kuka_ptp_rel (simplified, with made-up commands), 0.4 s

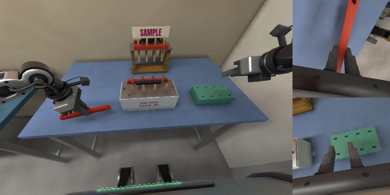R joints 102 95 -93 133 -110 66 42, 416 -361 207, 65 0 -76, 0 -100 0, 28. L joints 60 68 -66 122 -97 83 -27, 368 244 73, 4 -17 -98, -98 -21 0, 15. Torso joints 376. Base. Head -4 50. Camera 117 -5 444, 64 -4 -76, -7 -100 0

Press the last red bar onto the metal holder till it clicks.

L: PTP_REL {A1 11.80, A2 -10.97, A3 2.04, A4 -1.04, A5 7.05, A6 11.30, A7 8.29}
L: GRIP(0.0)
